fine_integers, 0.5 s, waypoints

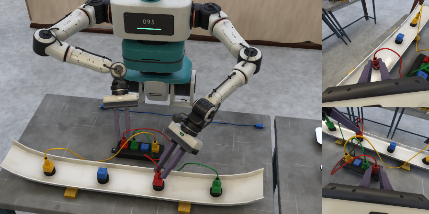R 536 -46 65, 69 16 -70, 23 -97 0, 25. L 703 121 90, 51 -49 -70, -69 -72 0, 25. Base. Camera 1616 262 1192, -74 -11 -66, -13 99 -2
53550,-4648,6480,-28024,-3208,-11709,2465,70315,12053,9018,24695,-9877,10276,2465,0,0,0

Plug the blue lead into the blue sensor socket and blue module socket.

51487,-5102,8663,-28169,-3555,-11431,2465,68716,13531,11177,24810,-10167,10018,2465,1,3,1
